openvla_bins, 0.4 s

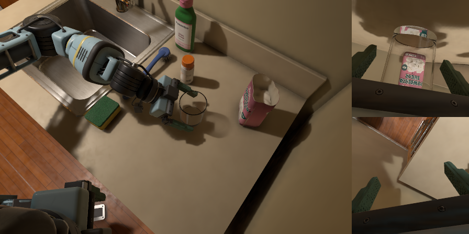R -113 175 297, 0 45 89, -11 -89 45, 110. L 45 -19 644, 81 36 47, 15 -89 44, 110. Camera 611, 0 -45 -89

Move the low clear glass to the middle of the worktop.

128 128 128 128 128 128 255 85 103 94 128 128 128 255
